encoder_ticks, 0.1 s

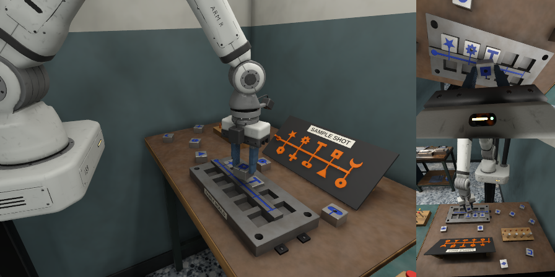R joints 7 39 113 1 28 -42, 546 -61 91, 0 0 -100, 56 -83 0, 39. Torso joints 584. Base. Camera 352 -566 400, 18 90 -40, 98 -22 -4
2131,2490,3331,2055,2371,1569,39,584,0,0,2048

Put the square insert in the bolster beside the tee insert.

2177,2525,3255,2053,2408,1693,30,584,0,0,2048
